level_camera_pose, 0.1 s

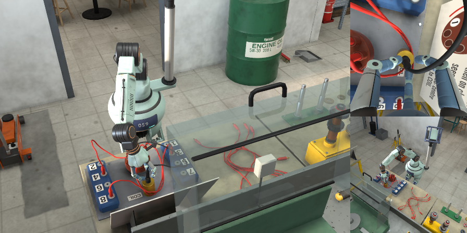R -153 1149 1103, 30 95 1, 4 0 -100, 33, tips 0 -24 147, 21 12 147, -21 12 147. Base. Camera 1280, -2 60 80, 100 3 0
R462787526530595501504500400033t500500500i500500500m500500500 B500500500

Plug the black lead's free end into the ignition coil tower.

R462787526516599500504499400033i500501501m499500500
